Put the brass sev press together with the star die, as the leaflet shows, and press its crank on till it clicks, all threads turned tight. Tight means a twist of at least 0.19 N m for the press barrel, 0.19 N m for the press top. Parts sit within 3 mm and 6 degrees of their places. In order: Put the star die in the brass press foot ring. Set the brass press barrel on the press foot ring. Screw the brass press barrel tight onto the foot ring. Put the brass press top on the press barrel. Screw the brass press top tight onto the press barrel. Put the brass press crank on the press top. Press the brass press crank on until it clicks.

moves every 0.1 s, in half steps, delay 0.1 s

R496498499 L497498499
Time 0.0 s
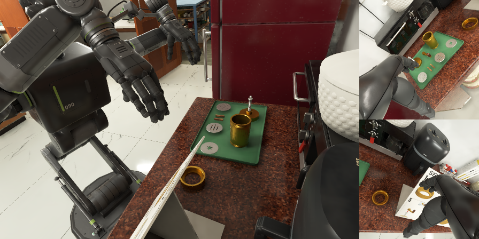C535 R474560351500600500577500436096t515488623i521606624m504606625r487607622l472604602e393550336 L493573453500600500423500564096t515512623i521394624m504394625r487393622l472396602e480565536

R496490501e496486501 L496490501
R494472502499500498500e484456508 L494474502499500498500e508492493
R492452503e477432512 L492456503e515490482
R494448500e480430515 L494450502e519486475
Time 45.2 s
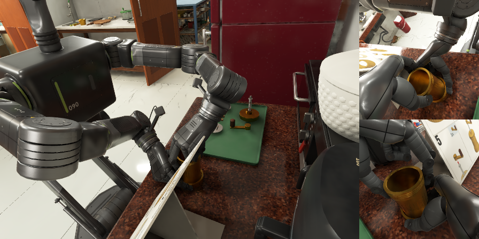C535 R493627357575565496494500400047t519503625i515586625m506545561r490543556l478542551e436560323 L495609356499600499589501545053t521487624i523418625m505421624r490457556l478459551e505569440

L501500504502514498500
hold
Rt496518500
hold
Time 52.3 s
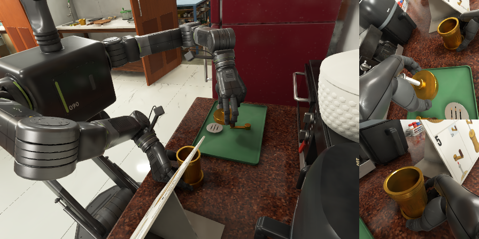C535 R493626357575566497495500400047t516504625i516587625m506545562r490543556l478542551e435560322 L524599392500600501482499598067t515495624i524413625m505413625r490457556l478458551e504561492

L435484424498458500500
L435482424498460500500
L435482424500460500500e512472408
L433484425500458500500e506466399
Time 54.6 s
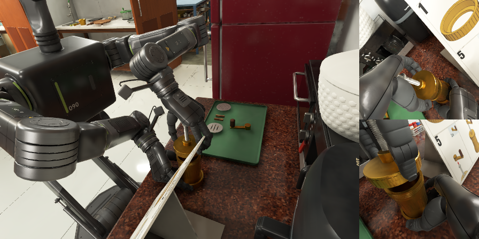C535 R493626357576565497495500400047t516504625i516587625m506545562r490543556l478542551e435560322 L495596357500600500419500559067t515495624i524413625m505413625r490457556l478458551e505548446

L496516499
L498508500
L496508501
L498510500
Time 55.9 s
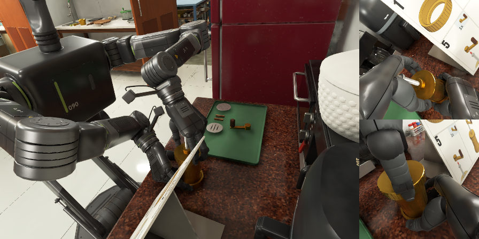C535 R493626357576565496495500400047t516504625i515587625m506545562r490543556l478542551e435560322 L494602357501600500454500589067t515495624i523412625m505412625r490457556l478458551e508554454

L496502503500594502500
L494502503500590502500
L494502503500590502500e502532498
L496502501500590502500e500528476
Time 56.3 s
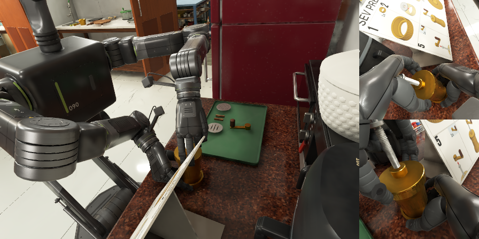C535 R493626357575566496495500400047t516504625i516587625m506545562r490543556l478542551e435560322 L494602357501600500509500600067t514495624i523412625m505412625r490457556l478458551e508557458

L496502501500592502500
L496500501500596500500
L496500501500606500500e483522418
L496500501500614500500
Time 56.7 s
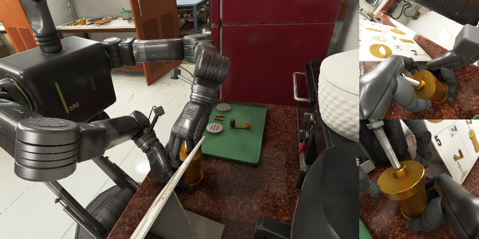C535 R493626357575566496495500400047t516504625i516587625m506545562r490543556l478542551e435560322 L494602357501600500568500573067t514495624i523412625m505413625r490457556l478458551e508563450

L496500501500616500500
L496502501502598502500t501490500i500506500m501505500
L494500501502560502500t500499500i500501500m500501500e470488434
L496500501502526500500t499500500i500499500m500499500
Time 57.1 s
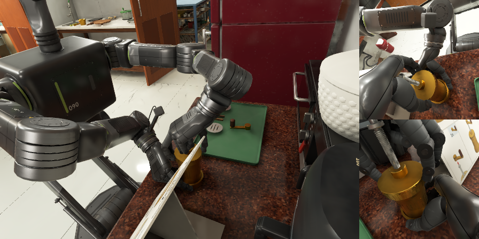C535 R493626357576565496495500400047t516504625i515587625m506545562r490543556l478542551e435560322 L494602357500600500600500509068t515496624i524413625m506413625r490457556l478458551e501564430

Lt499500500i500497500m500497500
L498500502502482498500t499500500i500497500m500497500
L498498500500438498500t500501500i500497500m500497500
L498498502500402500500t500503500i500496500m500496500e540508598
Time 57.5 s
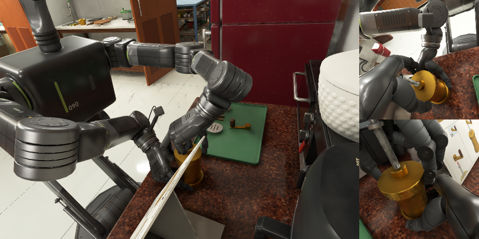C535 R493626357576565496495500400047t516504625i515586625m506545562r490543556l478542551e435560322 L494602357501600500599499513073t514498624i524410625m505410625r490457556l478458551e500563428

L499496504500388500500t501503500
L498496502500388500500t501501500r500501502l500501502
L496496501498394500500r500501503l500501503e518474586
L498496500498398500500r500502507l501502506e509448572
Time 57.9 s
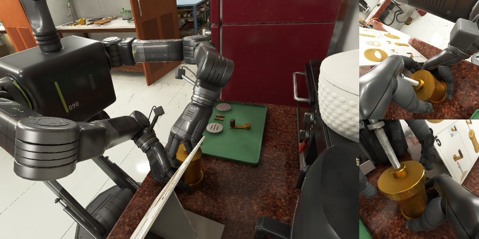C535 R493626357576565496495500400047t516504625i515587625m506545562r490543556l478542551e435560322 L494602357501600501563498578079t514501624i524407625m505407625r490458557l478459551e507563448

L498496500498406500500m501500500l501501504
L498496498498412498500r500501503l500500502
L496498499498414500500r500500502l500500502e493446507
L498496500498414500500r500500502e489438494
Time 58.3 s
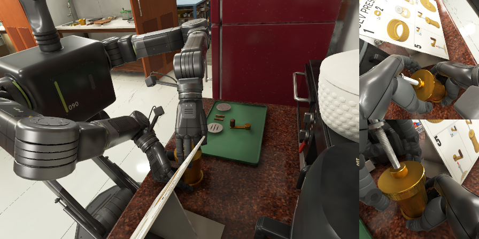C535 R493626357576565496495500400047t516504625i515587625m506545562r490543556l478542551e435560322 L494602357501600501501499600078t515500624i524407625m506407625r490460562l478460556e508553458

L498498500500416500500
L498498498500408500500r500500502l500500502
L498496498500400498500r500500502
L498496498500392498500e473468418
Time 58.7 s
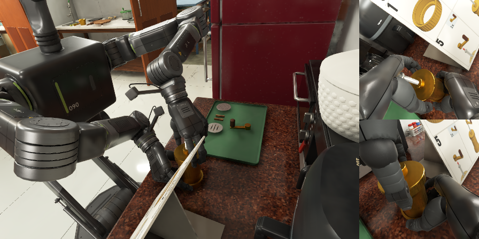C535 R493626357575565496495500400047t516504625i515587625m506545562r490543556l478542551e435560322 L494602357500600500442500582078t515500624i524407625m506407625r490460565l478460558e505543454

L498496500500388500500l501501501
L498498500502386500500
L496500501502384500500e457500398
L496498499502384500500
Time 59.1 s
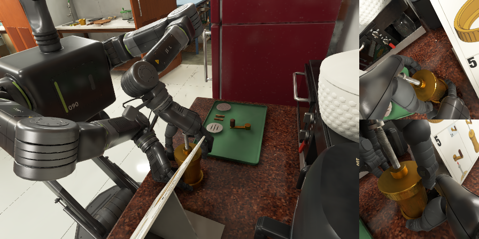C535 R493626357576565496495500400047t516504625i515587625m506545562r490543556l478542551e435560322 L494602357500600499401500516078t515500624i524407625m506407625r490460566l479461560e500538436

L496498501502386500500t500498500i500501500m500501500e447498412
L494498501502410502500t500492500i500506500m500507500
L494496501502448500500t500487500i500512500m500512500
L496498503500480500500t500486500i500512500m500512500
